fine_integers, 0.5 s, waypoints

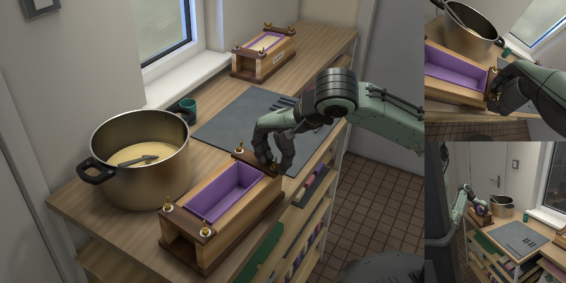R 483 -137 128, -1 0 -100, 34 -94 0, 33, tips 19 30 149, 31 82 150, 8 83 150, -13 49 80. Base. Camera 757 498 703, -17 -78 -60, -97 24 -4
48267,-13716,12837,30931,5458,-85,3346,1919,2967,14865,3078,8182,14974,826,8264,15012,-1330,4863,7970,0,0,0

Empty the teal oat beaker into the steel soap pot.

48361,-14159,14736,30931,5456,-81,3793,1920,2616,14874,3078,8582,14974,826,8613,15012,-1328,4863,7982,0,1,1
